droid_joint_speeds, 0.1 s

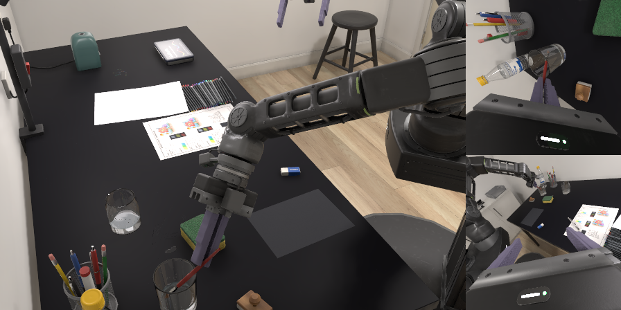R joints 59 32 66 100 9 69 96, 474 -95 293, -9 84 -54, 99 0 -16, 110. L joints -93 -38 -116 105 69 -67 -17, 431 671 125, 9 70 -71, -64 -51 -58, 6. Torso joints 499. Camera 163 1155 766, 31 -74 -60, -93 -38 -1

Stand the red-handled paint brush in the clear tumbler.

[0.00, 0.00, 0.00, 0.00, 0.00, 0.00, 0.00, 0.00, -0.03, -0.04, -0.03, 0.00, -0.04, -0.01, 0.03, 1.00, 0.000]
